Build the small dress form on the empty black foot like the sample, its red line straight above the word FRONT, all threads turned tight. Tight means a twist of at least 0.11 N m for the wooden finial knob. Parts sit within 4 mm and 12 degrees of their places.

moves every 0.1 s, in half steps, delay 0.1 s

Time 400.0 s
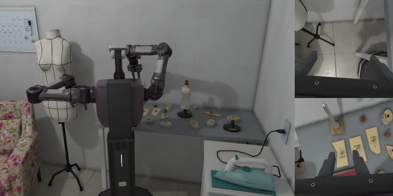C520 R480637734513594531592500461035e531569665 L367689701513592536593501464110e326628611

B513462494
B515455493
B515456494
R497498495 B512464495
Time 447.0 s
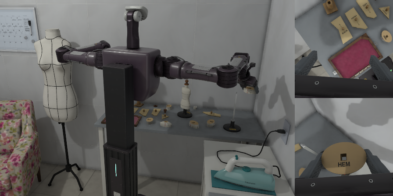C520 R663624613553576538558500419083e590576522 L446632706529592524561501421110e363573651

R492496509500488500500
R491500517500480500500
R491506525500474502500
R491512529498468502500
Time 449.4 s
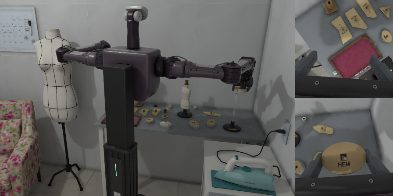C520 R656632644514576564598500479083e601576541 L446632706529592524561502421110e363573651

R493504527
R495510517
R497516507
R498522502
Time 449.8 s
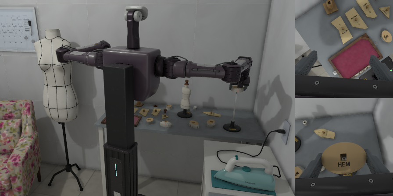C520 R656633649514576564598500478083e602577544 L446632706529592524561501421110e362573651

R498522500
R496518499
R496512497
R498508498
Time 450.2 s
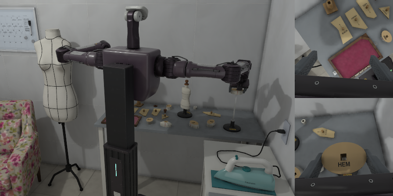C520 R655639650514576564598500479083e602577544 L446632706529592524561501421110e362573651

R498506498
R496508497
R498516498500500500506
R498524500500498500506
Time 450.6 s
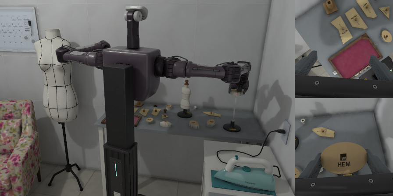C520 R655641650514576564598500479087e602578545 L445632706529592524561501421110e362573651

R498540500500500500506
R498556498500500498506
R498564498500500498506
R498566498502500500506
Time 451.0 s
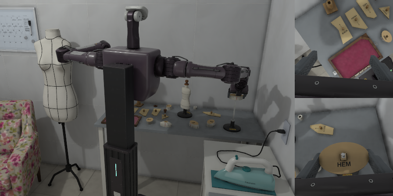C520 R656651650514576564598500479092e603580546 L446632706529592524561501421110e362573651

R496568497500500500506
R496566499e506510523
R498566500500500500506
R500562500
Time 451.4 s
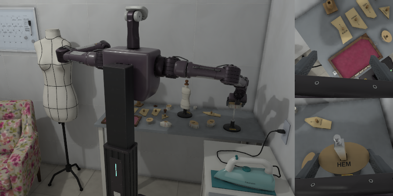C520 R656667650514576564598500479094e604582551 L446632706529592524561502421110e362573651

R497568495
R496564497
R498556498
R498546498500500498506
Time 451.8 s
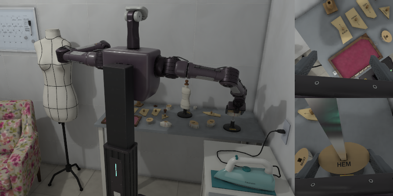C520 R655680650513576564598500479094e604586555 L446632706529592524561501421110e362573651

R498532498
R498518500500502500514
R498508500
hold
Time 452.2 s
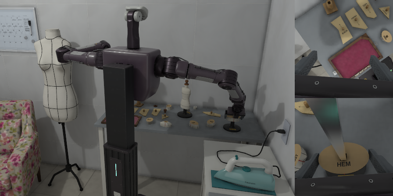C520 R656689650514576564598500479108e604590559 L446632706529592524561501421110e362573651

R498498498
hold
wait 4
R496496497
hold
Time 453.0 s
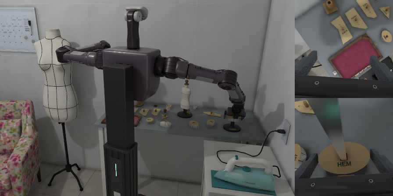C520 R655689650514576564598500479108e604590559 L446632706529592524561501421110e362573651

hold
R498498500
R498496498
R496488487
R493476474
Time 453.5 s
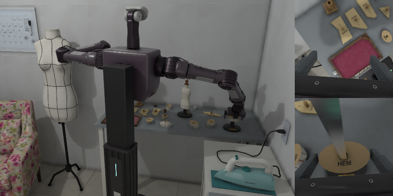C520 R655688649514576564598500479108e604589557 L446632706529592524561501421110e362573651

R485460459500504500500
R476448453500510500500
R456438463500518500500
R436436484500524500500
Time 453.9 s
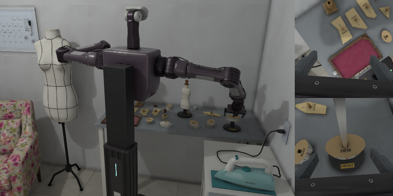C520 R650677640519576563596500471108e602582543 L446632706529592524561502421110e362573651

R418448503500528500500
R407464517500532500500
R401480528500534500500
R401496530500534502500
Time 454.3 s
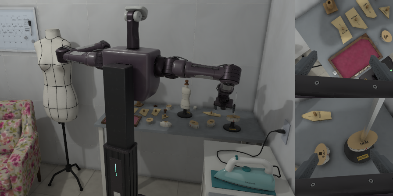C520 R630669643534576556586500449108e600579538 L445632706529592524561501421110e363573651

R403510531500534500500
R405522529500534500500
R407532527500534500500e522540592
R412540526500534500500e514548612
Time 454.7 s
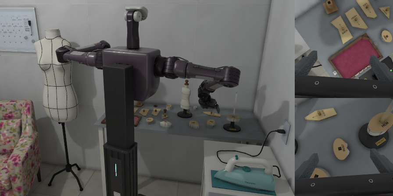C520 R609673650547576545570500428108e604586552 L445632706529592524561501421110e363573651

R416548527500534498500
R418556523500532498500
R427560521502530500500
R436560515500526500500
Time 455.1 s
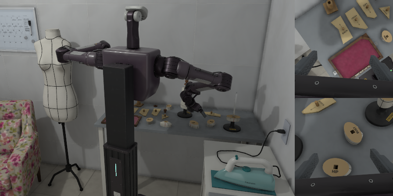C520 R591685656557575533550500414108e601603577 L445632706529592524561501421110e362573651

R458550508500518500500
R479536504500512500500
R494518499
R498504498
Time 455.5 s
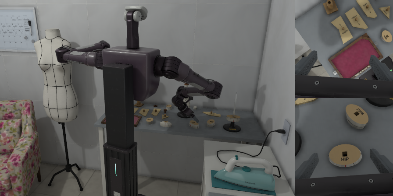C520 R585694658560575527541500409108e594614585 L445632706530592524561501421110e362573651

hold
hold
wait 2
R503500496
hold
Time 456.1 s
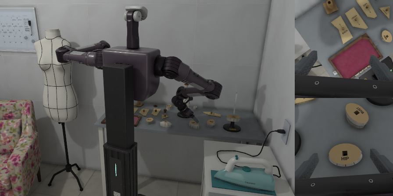C520 R585694658560575527542500409108e594613585 L445632706530592524561501421110e362573651

hold
hold
R508504501
R517512505500502500496
R519522506500504502500
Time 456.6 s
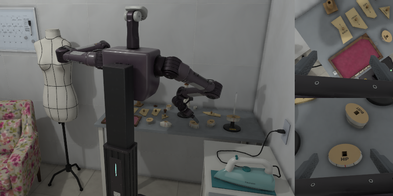C520 R586695658560575527541500409108e595612585 L445632706530592524561501421110e362573651

R515530505
R510534502502500500500
R504532499
R500526498502500500496
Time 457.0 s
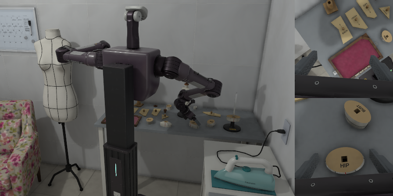C520 R589702660560575526540500408104e595611588 L445632706529592524561501421110e362573651

R500518498
R498510498500500500496
hold
R500498498500500500496
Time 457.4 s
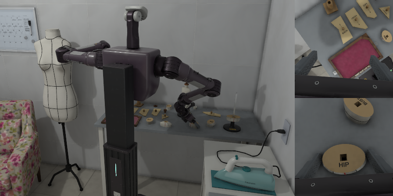C520 R589706660560575526540500408096e594611589 L445632706529592524561501421110e362573651

R500498498
R500498498500500500496
hold
R500496498500500500496
